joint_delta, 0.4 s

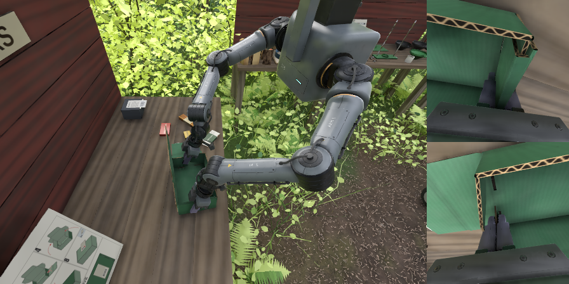R joints 73 -4 -102 58 -60 -29 148, 580 54 45, 39 0 -92, 1 100 0, 6. L joints 71 45 -99 81 -47 -20 119, 587 301 30, 35 -1 -94, 2 100 0, 13. Torso joints 449. Base. Camera 626 721 855, -19 -67 -72, -97 25 2

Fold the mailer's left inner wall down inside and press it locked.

R500500500499500500500510 L499499499499500501498487 B500500500
